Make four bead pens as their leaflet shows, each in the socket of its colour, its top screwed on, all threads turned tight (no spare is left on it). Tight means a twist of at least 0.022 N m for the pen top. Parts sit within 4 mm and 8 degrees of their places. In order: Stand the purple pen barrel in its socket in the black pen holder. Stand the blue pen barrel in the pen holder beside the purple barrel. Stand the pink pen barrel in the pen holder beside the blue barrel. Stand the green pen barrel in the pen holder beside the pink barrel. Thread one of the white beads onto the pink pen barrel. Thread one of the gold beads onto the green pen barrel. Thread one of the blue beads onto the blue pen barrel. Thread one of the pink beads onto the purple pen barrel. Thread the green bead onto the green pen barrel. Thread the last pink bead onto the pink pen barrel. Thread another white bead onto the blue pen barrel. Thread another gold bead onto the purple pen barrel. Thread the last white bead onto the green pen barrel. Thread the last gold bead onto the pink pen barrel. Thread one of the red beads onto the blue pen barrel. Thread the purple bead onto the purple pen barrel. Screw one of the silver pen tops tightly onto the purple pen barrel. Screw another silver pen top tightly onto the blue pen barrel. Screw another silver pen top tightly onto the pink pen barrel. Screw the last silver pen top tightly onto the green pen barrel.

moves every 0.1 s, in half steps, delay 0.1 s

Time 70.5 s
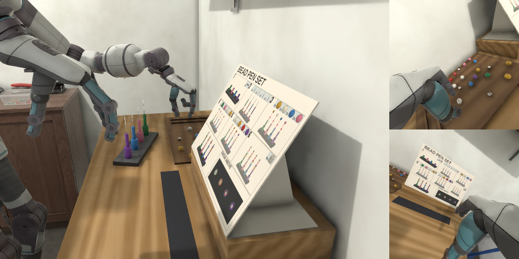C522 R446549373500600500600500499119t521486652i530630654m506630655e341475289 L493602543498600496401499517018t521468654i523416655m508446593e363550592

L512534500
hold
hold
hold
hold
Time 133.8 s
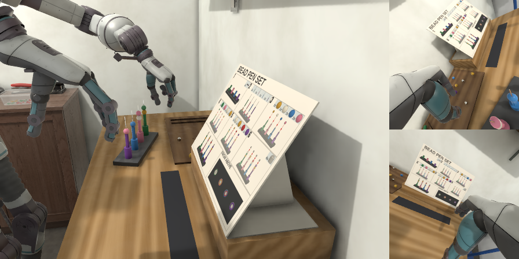C522 R446549373501600500600499499119t521486652i530630654m506630655e341475289 L476582517505599511411499546018t521469653i523415655m509446593e380509612

L601552525491500503500e541514470
L603552525492500501500e544518465
L605550525492498501500
L601554527491498503500
L601552525493500503500
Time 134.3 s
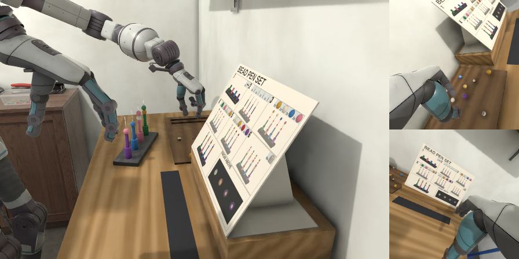C522 R446549373501600500600499499119t521486652i530630654m506630655e341475289 L503595523501600504411499546018t521469653i523415655m509446593e392514603

L595554524494500501500
L568558517
L537558510498498500500
L513538504
hold
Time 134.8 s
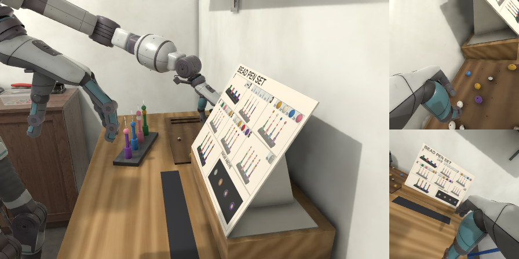C522 R446549373500600500600500499119t521486652i530630654m506630655e341475289 L518608526498600500411499545018t521469653i523415655m509446593e401520592

L500500502
L498502500500500498500
L500502500
L502504500
L502516500
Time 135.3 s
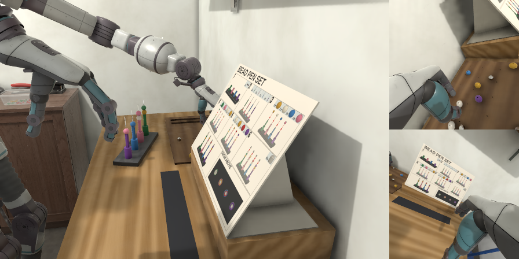C522 R446549373501600500600499499119t521486652i530630654m506630655e341475289 L518609526500600500411500545018t521469653i523415655m509446593e400520592

L500530498e503508492
L500534498e504508490
L502526500
L500514500
L498508500
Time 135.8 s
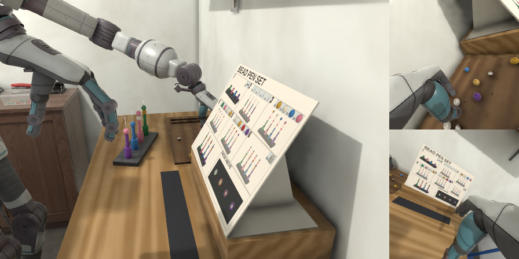C522 R446549373501600500600499499119t521486652i530630654m506630655e341475289 L519615526500600500411500545018t521469653i523415655m509446593e401522590

hold
hold
Lt500497500i500504500
Lt500494500i500507500
Li501507500
Lt500495500i501508500
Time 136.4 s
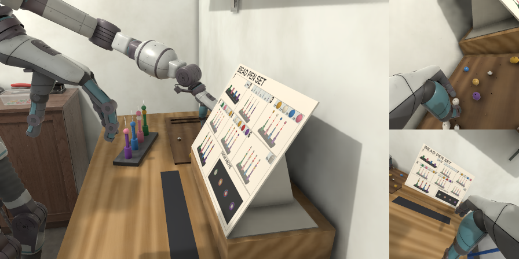C522 R446549373501600500600499499119t521486652i530630654m506630655e341475289 L518615526500600500411500545010t521464653i523421655m509446593e401522590

Lt500495500i501507500
Lt500495500i501508500
Lt500498500i501504499
L500502502500500500500t500497499i501506498m500500499
Lt501494498i501508497m500501496
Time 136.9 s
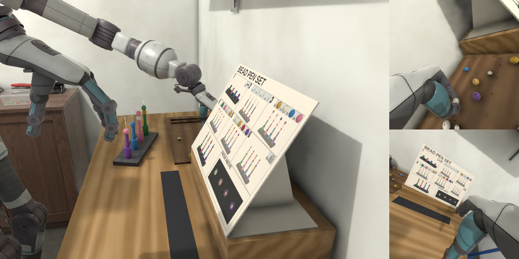C522 R446549373501600500600499499119t521486652i530630654m506630655e341475289 L518615526500600500411500545005t521461654i524426656m509446593e401522590

L500502500t501493498
Lt501492498i501508498m500500496
Lm500500496
hold
L500496500m500500496
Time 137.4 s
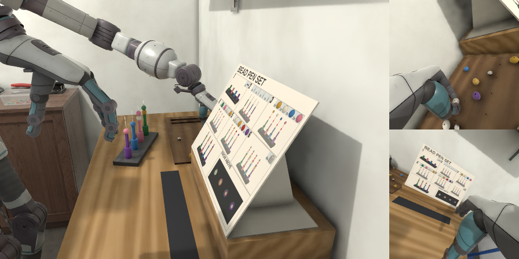C522 R446549373501600500600499499119t521486652i530630654m506630655e341475289 L518615526500600500411500545004t521461653i524427655m509446586e401522590

L498474500
L494446497m500500497
L472430487m500499497
L445434475
L424444467
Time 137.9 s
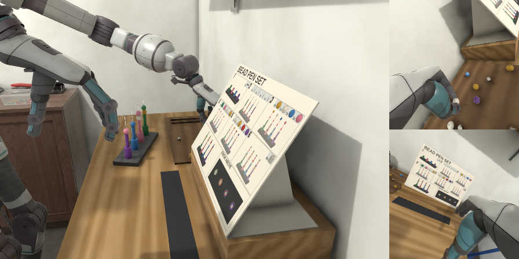C522 R446549373501600500600499499119t521486652i530630654m506630655e341475289 L512603524500600500411500545004t521461653i524427655m509445581e397518596

L415452462e463480542
L409460459498502502500e463480539
L412460457
L412456457
L410458459
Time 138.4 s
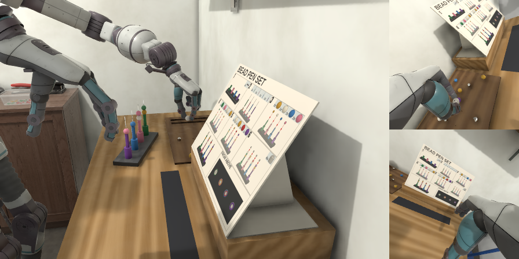C522 R446549373501600500600499499119t521486652i530630654m506630655e341475289 L490591513501600499411501546004t521461653i524427655m509445581e387514606

L409458459
L411458459500502502500
L411458459
L409458459e483486515
L411456459e488486514
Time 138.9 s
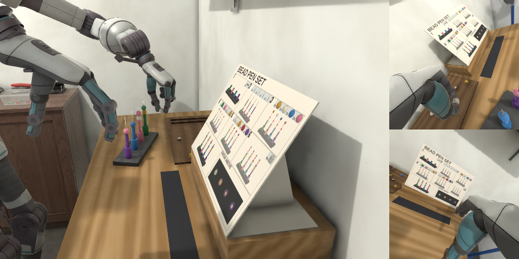C522 R446549373501600500600499499119t521486652i530630654m506630655e341475289 L466580503501600499411501546004t521461653i524427655m509445581e379511612

L411458459e489492508
L413462459e491498505
L423468463500502502500
L447498475
L476520488
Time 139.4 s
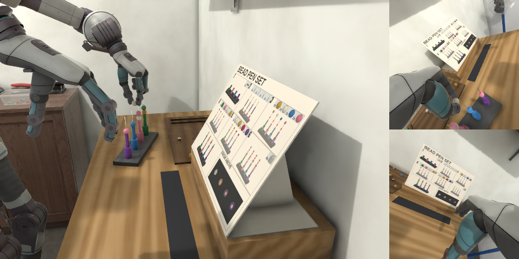C522 R446549373501600500600499499119t521486652i530630654m506630655e341475289 L446571494500600499412501547004t521461653i524427655m509445581e377511613

L494522497
hold
hold
hold
L500504500502500500500
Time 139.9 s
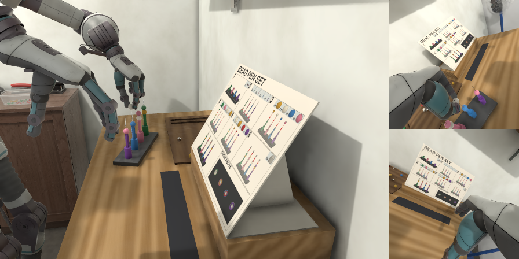C522 R446549373501600500600499499119t521486652i530630654m506630655e341475289 L445574493500600499412500547004t521461653i524427655m509445581e376512613

L502508498
L502512498
L500512500
hold
hold
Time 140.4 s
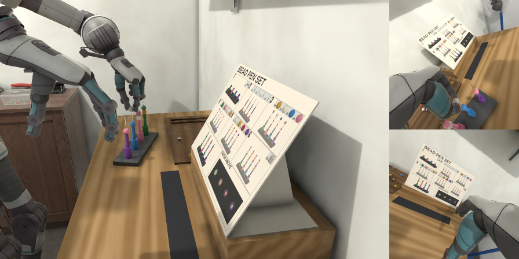C522 R446549373501600500600499499119t521486652i530630654m506630655e341475289 L445577493499600500412499547004t521461653i524427655m509445581e377513612

hold
L500520500
L500540500
L500548500
L502538500
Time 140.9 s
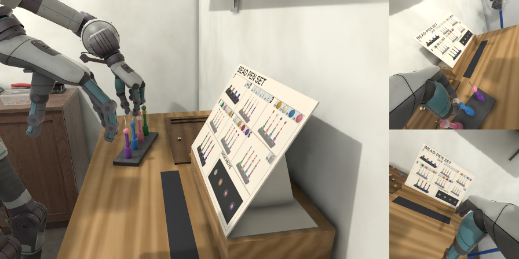C522 R446549373501600500600499499119t521486652i530630654m506630655e341475289 L445583493499600500412499547004t521461653i524427655m509445581e376516612

L500524500
hold
hold
hold
Lt500496499i500504499
L500500500500502500500t499500500i500501500
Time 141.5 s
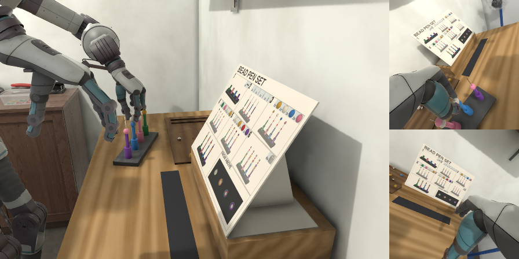C522 R446549373501600500600499499119t521486652i530630654m506630655e341475289 L445586493500600500412500547005t521461653i524427656m509445581e375517611

L500500500500500500500t500501500i500499500
L500500500500496500500
L500500500500498500500t500501500i500499500
Li500499500
Lt500505500i499495500m500500501
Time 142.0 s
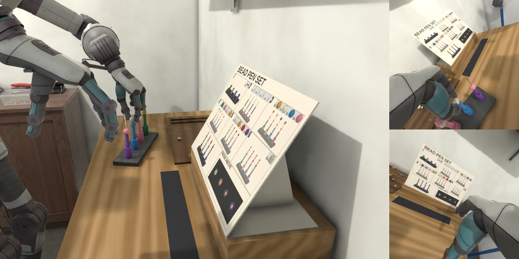C522 R446549373501600500600499499119t521486652i530630654m506630655e341475289 L445586493500600500411500546007t521463654i524425656m509445581e375517611

Lt501507500i499491499m500499504
Lt500507500i499491499m500500505
Lt500503499m500500505
Lt500500499m500499504
L500496500t500499500m500500503
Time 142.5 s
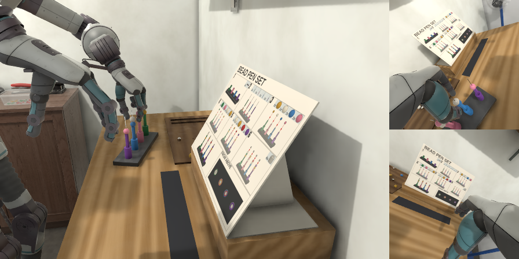C522 R446549373501600500600499499119t521486652i530630654m506630655e341475289 L445586493500600500411500546019t521469653i523415655m509445587e375517611

L500470500m500500503
L502440498i500501500e513472508
L513424496500498500500m500500502e524468502
L530434491500496500500m500500502
L556480483500492500500
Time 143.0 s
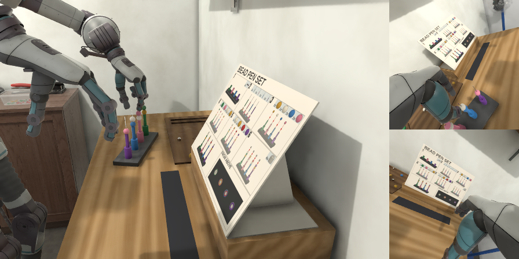C522 R446549373501600500600499499119t521486652i530630654m506630655e341475289 L448572493500600500411500545018t521469653i523416655m509445591e379512612

L579530477500488502500m500501502
L591560475500486502500
L594562473500486500500e548544441
L592562473500486498500e546540441
L590562472501486496500e545540438
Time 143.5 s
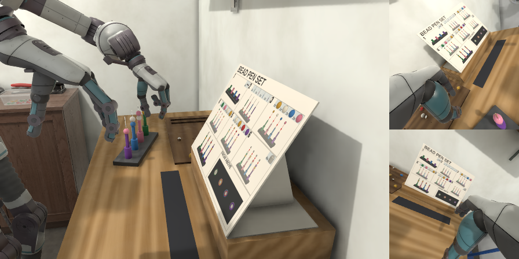C522 R446549373501600500600499499119t521486652i530630654m506630655e341475289 L471584486498600500406499535018t521469653i523416655m509446593e392522598

L589564474500486498500
L591562475500486498500
L591562475501486496500
L583564477501486496500
L559564483e521528449
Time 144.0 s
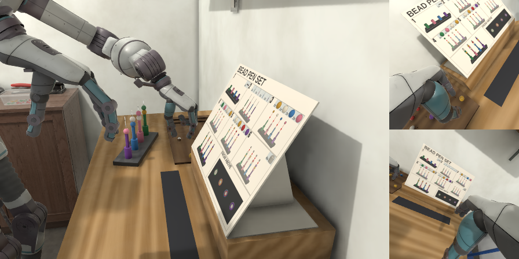C522 R446549373501600500600499499119t521486652i530630654m506630655e341475289 L494601479498600500403498523018t521469653i523416655m509446593e402533580

L532558491500494498500e509520467
L511536498
L502514500
hold
hold
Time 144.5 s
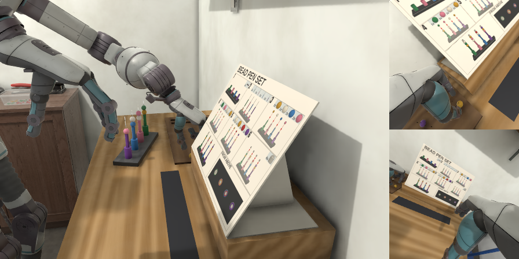C522 R446549373501600500600499499119t521486652i530630654m506630655e341475289 L498608478499600500402499520018t521469653i523416655m509446593e404535575

hold
hold
L500516500500500498500
L500530500
L498536500
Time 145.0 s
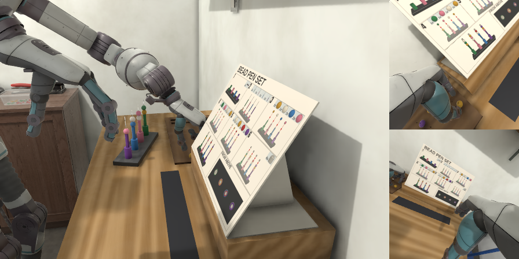C522 R446549373501600500600499499119t521486652i530630654m506630655e341475289 L498612478500600500402500520018t521469653i523416655m509446593e403537575

L500526500
L500514500
hold
L500500500
hold
Lt500498500i500502500
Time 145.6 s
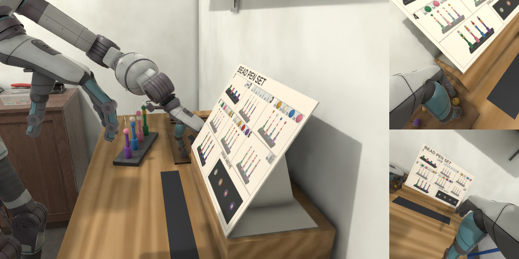C522 R446549373501600500600499499119t521486652i530630654m506630655e341475289 L498615478500600500402500520018t521469653i523416655m509446593e402538574

Lt500494500i500505500
hold
Lt500495500i501505500
Lt500495500i501505500
Lt500495500i501505500
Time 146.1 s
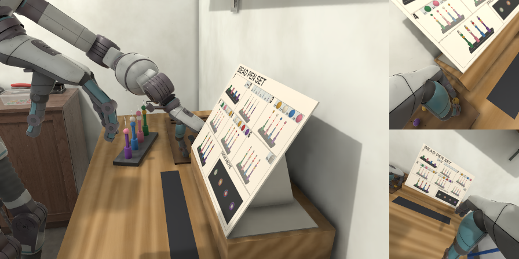C522 R446549373501600500600499499119t521486652i530630654m506630655e341475289 L498615478500600500402500520007t522462653i524422655m509446593e402538574

Lt500495500i501505500
Lt500498499i500502499
Lt500495498i500505498m500500497
Lm500501496
Lt501494499i501506499m500501496
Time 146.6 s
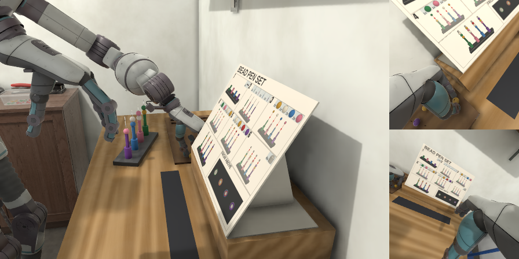C522 R446549373501600500600499499119t521486652i530630654m506630655e341475289 L498615478500600500402500520004t521460653i524424655m509446590e402539574

Lt501494499m500500496
Lm500500496
Lm500500496
hold
L500496500m500500497
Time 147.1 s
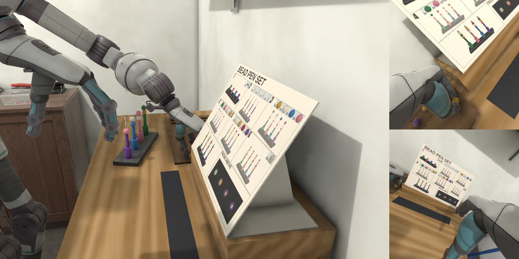C522 R446549373501600500600499499119t521486652i530630654m506630655e341475289 L498615478500600500402500520004t521460653i524424655m509446585e402538574

L498472500
L494444499500502500500m500499497
L474428500500506500500e501470533
L447428499500508500500e491468543
L423434498500510502500e480472547
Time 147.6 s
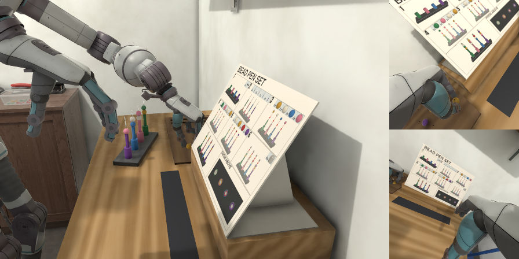C522 R446549373501600500600499499119t521486652i530630654m506630655e341475289 L492602478501600500403501524004t521460653i524424655m509445581e402533580

L413438498500512502500e476476549
L409442497500514502500e474476548
L407444497500514502500e474476544
L410442495500514502500e477474541
L407444497499514504500e478474537
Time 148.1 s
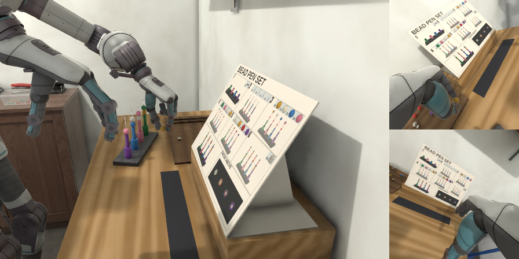C522 R446549373501600500600499499119t521486652i530630654m506630655e341475289 L469586477501600500406501535004t521460653i524424655m509445581e395527592

L407444497499514504500e480476535
L409442497502514502500e483474532
L412448496502512502500e483478528
L419454497500512502500e484480524
L444486497e485492516
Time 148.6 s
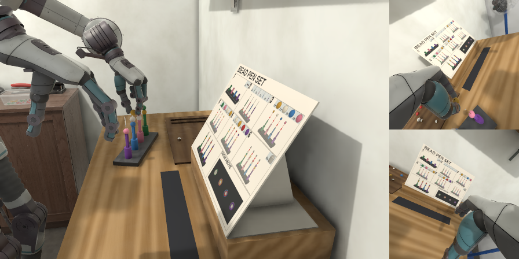C522 R446549373501600500600499499119t521486652i530630654m506630655e341475289 L446571477501600500411501545004t521460653i524424655m509445581e389521600

L472516497499504504500
L492520499
hold
hold
hold
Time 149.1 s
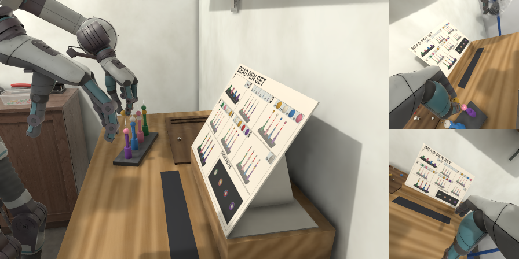C522 R446549373501600500600499499119t521486652i530630654m506630655e341475289 L442574476499600500412500547004t521460653i524424655m509445581e388522601

L502504502502500500500
L502510502
L502512500
L502512500
hold
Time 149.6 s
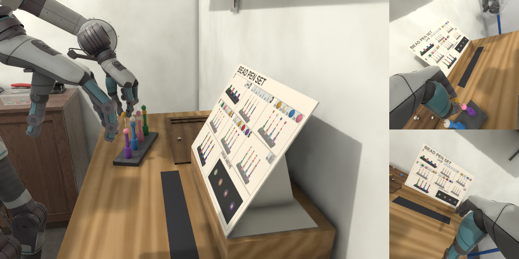C522 R446549373501600500600499499119t521486652i530630654m506630655e341475289 L443576477499600500412499547004t521460653i524424655m509445581e387523601

hold
hold
L500520500
L500540500
L498548500
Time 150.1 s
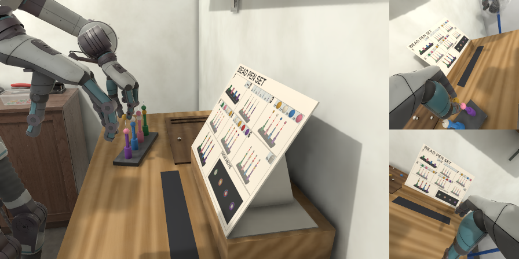C522 R446549373501600500600499499119t521486652i530630654m506630655e341475289 L443580477499600500412499547004t521460653i524424655m509445581e386525600

L500538500
L500522500
hold
hold
L500500498500502498500t501496499i500504499
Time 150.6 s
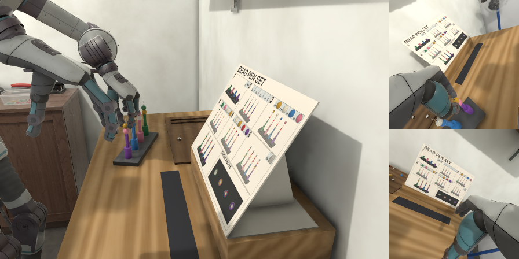C522 R446549373501600500600499499119t521486652i530630654m506630655e341475289 L443585477499600500412499547004t521460653i524424655m509445581e385527600

Lt500499500i500502500
L500502500500500500500t500501500i500499500
L500500500500496500500
L500500500500498500500t500501500i500499500
Lt500501500i500499500
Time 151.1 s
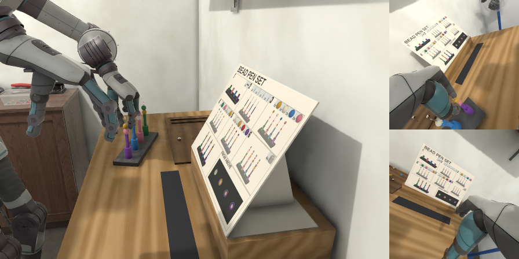C522 R446549373501600500600499499119t521486652i530630654m506630655e341475289 L443586476500600500411500546007t521461654i524423655m509445581e385527600

Lt500503500i500497500
Lt500506500i499494500m500500503
Lt500506500i499493500m500500506
Lm500500505
hold
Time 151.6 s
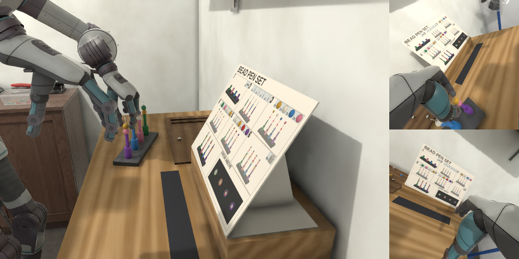C522 R446549373501600500600499499119t521486652i530630654m506630655e341475289 L443586476500600501412500547017t521468654i523416655m509446586e385527600

Lm500500503
L500494500
L500468500m499500503
L502440502m499500503e517470509
L511422510
L525428522m500500503
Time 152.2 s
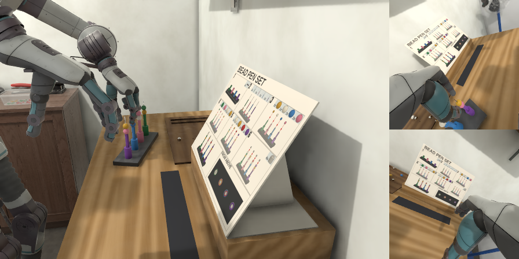C522 R446549373501600500600499499119t521486652i530630654m506630655e341475289 L443577477500600500412500547018t521468654i523415655m508446591e387522601

L548466542
L567512562
L579536572
L581540574
L581538574e489478518
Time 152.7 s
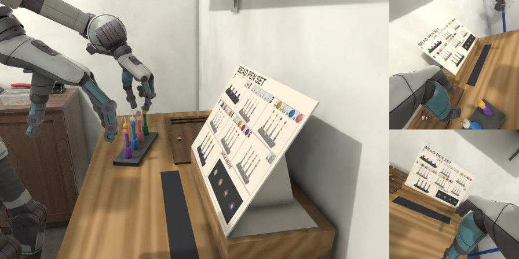C522 R446549373501600500600499499119t521486652i530630654m506630655e341475289 L458575490499600501412499547018t521468654i523415655m508446593e384515607

L579538572e493480515
L579538572
L579540574
L581538574
L579538572
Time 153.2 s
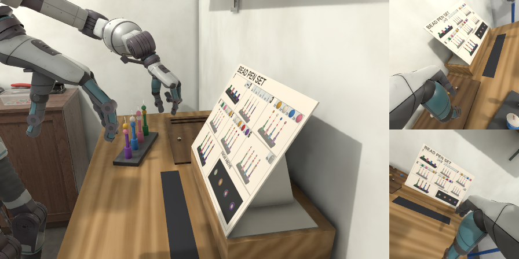C522 R446549373501600500600499499119t521486652i530630654m506630655e341475289 L479585509499600501412499547018t521468654i523415655m508446593e384512609

L579538572500498498500
L579540572
L579540572e523500485
L578538570e527500482
L578538570500498498500
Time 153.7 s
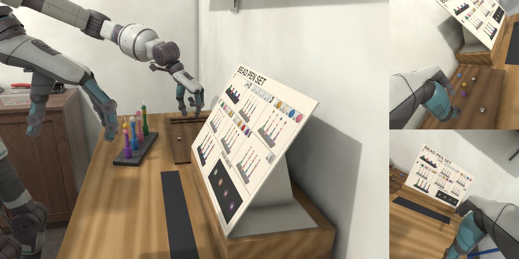C522 R446549373501600500600499499119t521486652i530630654m506630655e341475289 L500596528499600500411499546018t521468654i523415655m508446593e389512605

L572542567
L553548547
L530550527
L511536510
hold
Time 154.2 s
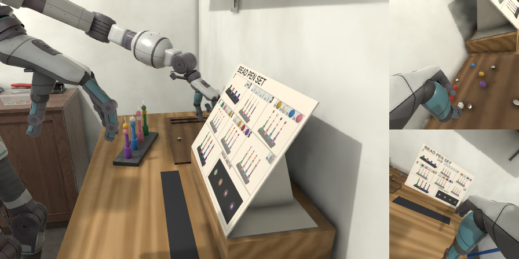C522 R446549373501600500600499499119t521486652i530630654m506630655e341475289 L514608540499600500411499546018t521468654i523415655m508446593e395516599

hold
L498500498500500500500
hold
hold
L500516500
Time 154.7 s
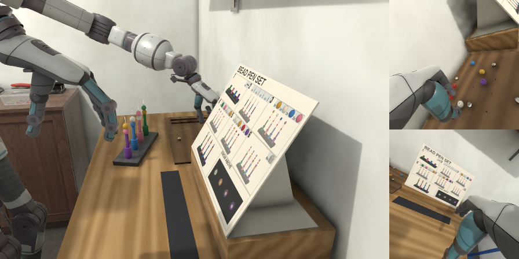C522 R446549373501600500600499499119t521486652i530630654m506630655e341475289 L514608540500600500411500545018t521468654i523415655m508446593e395516599

L500530500
L498534500
L500524502
L502514502
L500506500
